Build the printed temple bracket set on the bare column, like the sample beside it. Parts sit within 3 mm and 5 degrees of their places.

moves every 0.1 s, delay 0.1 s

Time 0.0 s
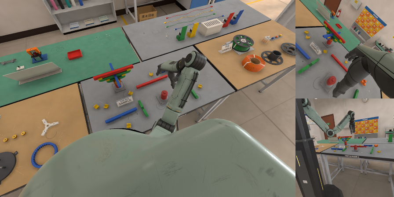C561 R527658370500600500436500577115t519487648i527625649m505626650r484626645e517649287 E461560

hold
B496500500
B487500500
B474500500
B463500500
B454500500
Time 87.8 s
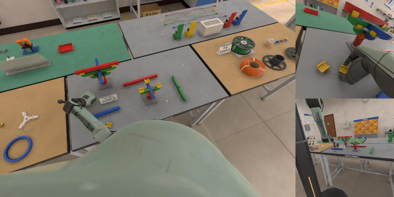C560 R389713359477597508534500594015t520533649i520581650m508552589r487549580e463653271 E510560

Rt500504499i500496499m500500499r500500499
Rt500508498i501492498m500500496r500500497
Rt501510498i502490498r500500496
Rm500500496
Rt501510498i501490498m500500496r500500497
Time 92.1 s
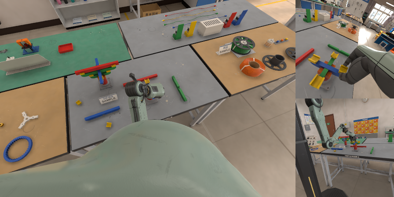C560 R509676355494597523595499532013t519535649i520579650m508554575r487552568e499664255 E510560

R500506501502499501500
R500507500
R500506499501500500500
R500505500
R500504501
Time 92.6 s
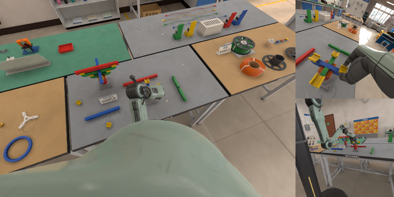C560 R509678355493597525595499532013t519535649i520579650m508554575r487552568e499665252 E510560

R500503500
hold
R500500500
hold
hold
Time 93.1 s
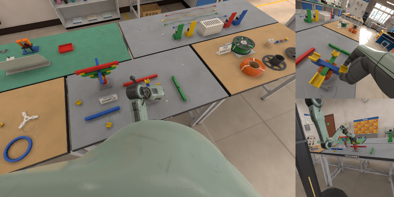C560 R509680356493596525595499532013t519535649i520579650m508554575r487552568e500665252 E510560

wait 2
Rt501505499i501495499
Rt499500500i500499500
Rt500499500i500501500
hold
Rt500499500i500501500
Ri500501500
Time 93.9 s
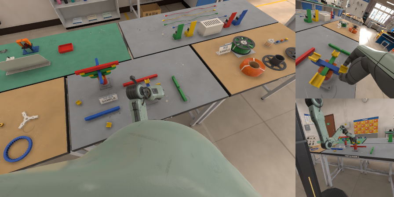C560 R509680356493596525595499532016t519533649i520581650m508554575r487552568e500665252 E510560

Rt500495500i499505500m500500501r500500501
Rt500493500i499507500m500499506r500498505
Ri499505500m500499507r500499506
Rm500500507r500499506
Rm500500507r500499506
Rm500499506r500498505
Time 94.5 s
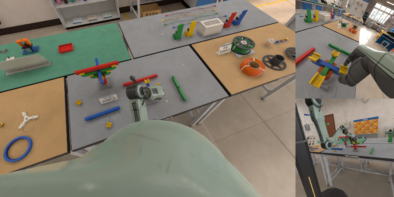C560 R509680356493596525595499532025t519526649i519587651m508553582r487551574e500665252 E510560

Rm500499505r500498504
hold
R500496499
R501490498
R501485497
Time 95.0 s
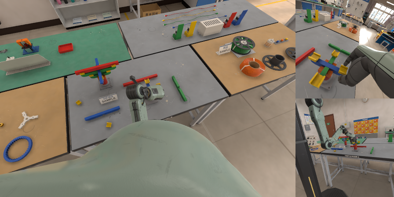C560 R509680356493596525595499532025t519526649i519587651m508552589r487548579e500665252 E510560

R502481495
R502482493
R502488493
R502494495
R501497498
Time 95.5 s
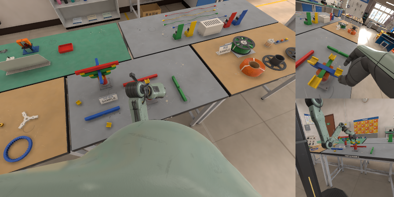C560 R509671353493596526595499532025t519526649i519587651m508552589r487548579e499664254 E510560

hold
hold
hold
Rt500499500i500501500m499500501
Rt500491501i501511501m499501514
Rt500477502i505524502m498511538
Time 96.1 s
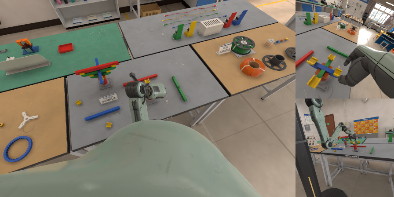C560 R510670352493596525595499532025t519526649i519588651m508552589r487548579e499664254 E510560

Rt501471501i509531500m498545555
Rt501472498m498568544
Rt500482497i507514497m502560521
hold
Ri502504499m502512500
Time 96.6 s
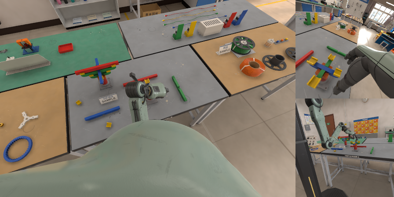C560 R510670352493596525595499532108t520490649i529621650m506614650r487548579e499664254 E510560

Rm501504500
R504499502t500504501i500495501m500495500
R512496506501500501500t500508501i500491501m500490500
R523497512503500502500t500511501i500489500m500489500
R534502518505500502500t500511500i500490499m500490500
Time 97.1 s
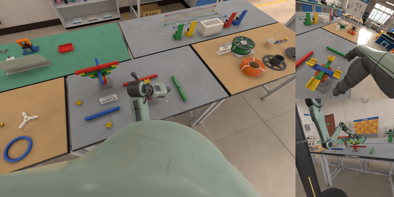C560 R511669353493596526595499532113t519489648i531622650m508622650r487548579e500664255 E510560

R541511521506501502500t500511500i500491500m500490500
R542520522506501501500t500511500i500490500m500489500
R540527521506501501500t500511500i500490500m500489500
R539530520506501501500t500511500i500489500m500489500
R540531520506500501500t500510500i500489500m500489500
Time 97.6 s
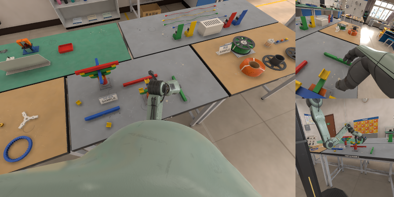C560 R533677365488593535595500532075t519509649i530603650m508603650r487548579e503664255 E510560

R540530520506500501500t500510500i500489500m500489500
R539530520506501502500t500509500i500489500m500489500
R538530520506501502500t500509500i500494500m500495500
R534527518506501501500t500508500i500495500m500494500
R529522515505501500500t500503500i500496500
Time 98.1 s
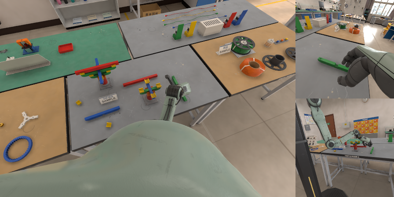C560 R553692375485589542595501532046t519522649i530587650m508587650r487548579e508663259 E510560

R522516511503501500500t500503500
R514510507502501500500t500503499m500498499
R508506504t500501500m500499500
R504503502t500501500
R501501501501500500500
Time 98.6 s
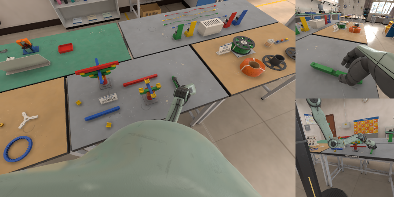C561 R565702382484586548595501531034t519530648i530583650m508583650r487548579e512662263 E510560

hold
hold
R500500500
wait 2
R499507503
R498515505
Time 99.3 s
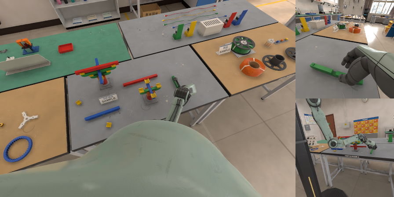C560 R566702383484586549595500531034t519530649i530583650m508582650r487548579e512662264 E510560

R498518506
R498518506t500502500i500498500m500498500
R498516505t500505500i500495500m500494500
R499512504i500495500
R500506502t500505500i500495500m500494500
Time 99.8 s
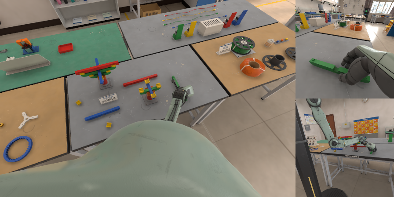C560 R565712386484586549595500531028t520533649i530579650m508579650r487548579e512662266 E510560

Rt500504500i500495500m500495500
R499502500t500504500i500495500m500495500
Rt500504500i500494500m500495500
Rt500504500i500494500m500495500
Rt500499500i500494500m500501500
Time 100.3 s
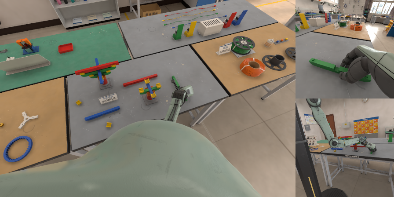C560 R565712387484586549595500531016t520537649i531572650m508572650r487548579e512661266 E510560

Rt500507498i500497499m500498499
R499502500499500500500t501518495i499493497m499493497r500500497
Rt503528490i498489495m499488495r500500496
Rt503528489i497487494m499487494
Rt503528490i497486495m499486494r500500497
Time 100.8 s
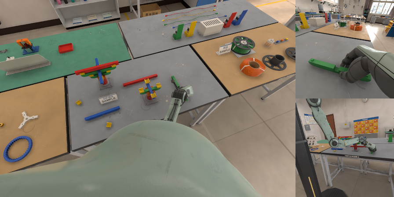C560 R565712387485586549595500531012t520540648i531571650m508571650r487548576e512661267 E510560

Rr500500497
R499500499i498485495r500500497
R500493496r500501497
R501484494t503524491i498487495m500488495r500501497
R500475494500499500500t502519494i498489496m500490496r500501497
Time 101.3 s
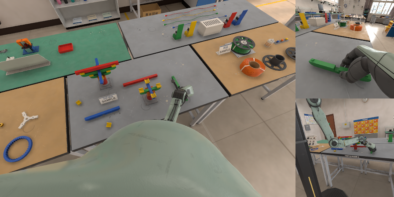C561 R565710385484586548595500531012t520540648i531571650m508571650r487549572e512662266 E510560

R498471493500496500500r500501497
R491470494500490500500t502522492m499489495
R483470496500485500500t503525491i498487495m499488494r500501498
R480471497500482500500t503528490i497486495m499486494r499502499
R480473497500482501500
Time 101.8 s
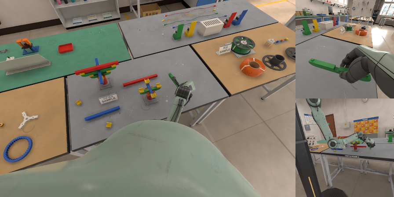C560 R559694382477586545589500547012t520539649i531570650m508571650r487551568e511662262 E510560

R480474497500482501500m499487494r500501500
R479474498501482500500i498485494
R479475498501482500500
R480476498500481501500
R480477498500481501500
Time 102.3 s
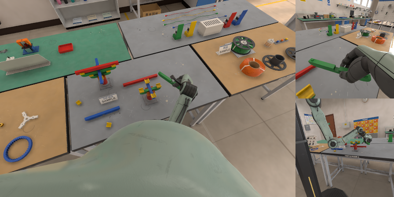C560 R547680380463586535568499574012t520540649i531570650m508571650r486552567e513662263 E510560

R480478498500482501500
R479478498500482501500
R479479498500482500500
R479483498500482500500
R479487498500482501500
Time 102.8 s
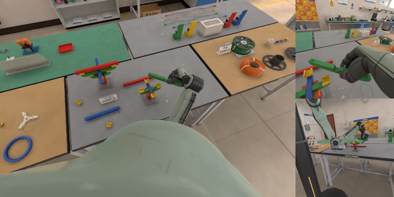C560 R536670378455586522542499591012t520539649i531570650m508571650r486552567e517660268 E510560

R479491498499482501500
R479494498499482501500
R479498498500482501500
R479501498500482501500
R478505498500482500500
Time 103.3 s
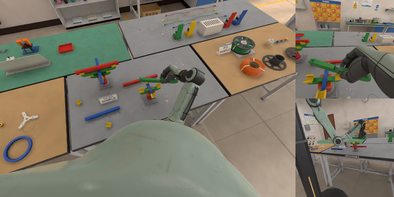C561 R524665376450586505508499600012t520539649i531570650m508571650r486552567e519658275 E510560

R479508499500483500500
R480511498500484501500
R482511498500485501500
R487508498500489500500
R491505499500493500500
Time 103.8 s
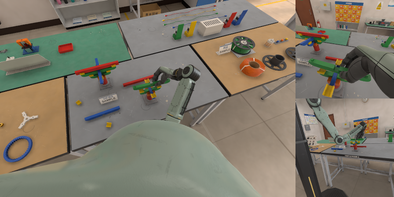C561 R512671374451586487474499597012t520539649i531570650m508571650r486552567e520656280 E510560

R495503499500496500500
R498502500
hold
hold
hold
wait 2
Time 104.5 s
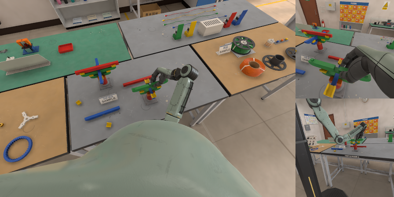C560 R510672374452586485469499595012t520539649i531570650m508571650r486552567e519655281 E510560

R501502499
R501505499t504528490
R500507500
R500506500
R500505500
R500504500
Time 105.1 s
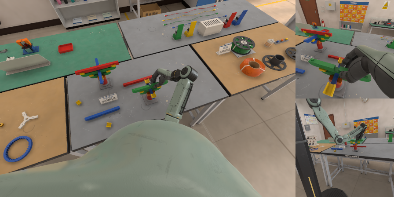C560 R511675374452586485469500595012t520539649i531570650m508571650r486552567e519656280 E510560

R500502500
R500501500
hold
hold
hold
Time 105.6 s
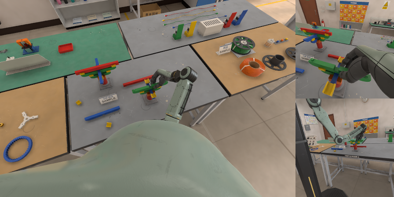C560 R511676374452586485469499595012t520539649i531570650m508571650r486552567e519656280 E510560

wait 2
Rt502514496i498493498m499493497
Rt501500500i500499500m500499500
Rt500499500i500501500m500501500
hold
Rt500500499i500501500m500501500
Ri500501500m500501500
Rt500496500i500505500m500506500r500500501
Rt500492500i500509500m500509500r500498505
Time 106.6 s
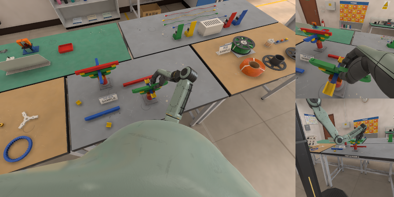C560 R511676374452586485469499595017t520536649i531572650m508573650r486552567e519656280 E510560

Rt500493500r500499506
Rt500497500r500499506
Rt500501500m500501500r500499506
Rr500498505
Rr500498504
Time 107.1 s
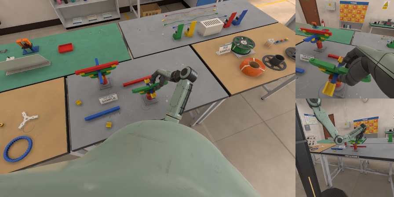C560 R511676374452586485469499595032t520530649i531581650m508581650r487550575e519656280 E510560

hold
hold
R501492500r500500501
R501484500t499499500i499501500m500501500
R492481497501499500500
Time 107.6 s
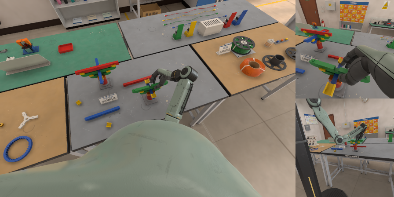C560 R511674374452586485469499595031t520531649i531581650m508581650r487548579e519656280 E510560

R479483492
R466486487500499499500t500499500
R457490484
R453492483500499499500
R453494483500498499500
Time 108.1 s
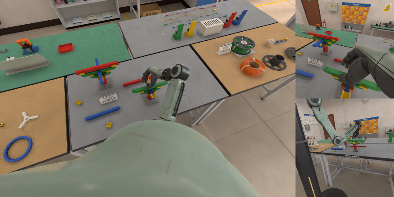C560 R495666368453587485468499595033t519530649i530582650m508582650r487548580e514658277 E510560

R453496483
R453497482500499500500
R453499482500499499500
R453502483500498499500
R455509483
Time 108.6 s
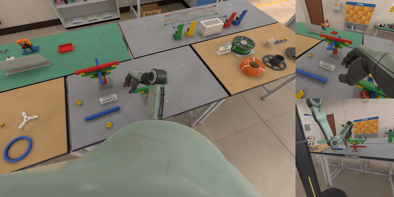C560 R468664358456588484466500594033t519530649i530582650m508582650r487548580e504662268 E510560

R457516484500499500500
R461524485501499499500
R464531487
R468537488500499500500
R472540489500499500500
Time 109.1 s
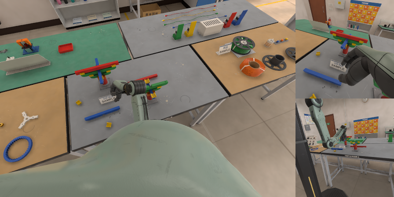C560 R448675350458589484464500593034t519530649i530582650m508582650r487548580e499664257 E510560

R475540491
R477538491
R480532492501500500500
R484526494
R489518496500500500500
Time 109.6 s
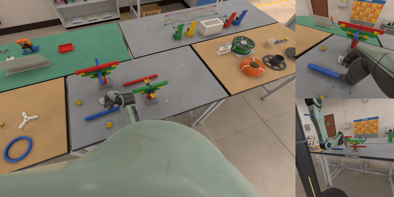C560 R433697344459590483462500593034t519530649i530582650m508582650r487548580e499665248 E510560

R494511498500500500500
R497506499
R498503499
hold
hold
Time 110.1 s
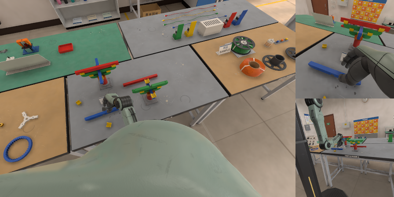C560 R430701343459590483462500593034t519530649i530582650m508582650r487548580e499665247 E510560

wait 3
R498507499
R496515499
R495518498
R495518498t500502500i500496500m500498500
R496516498t500505500i500493500m500494500
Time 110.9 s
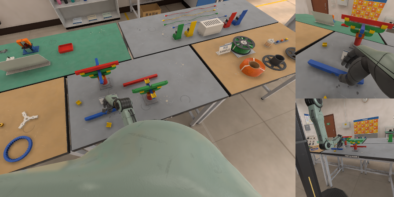C560 R428706343459590483462500593034t519530649i530582650m508582650r487548580e499665247 E510560

R497512498
R499506499t500504500i500493499m500494499
Rt500504500i500493499m500494499
R500500500500500499500t500504500i500494500m500495500
Rt500504500i500495500m500496500
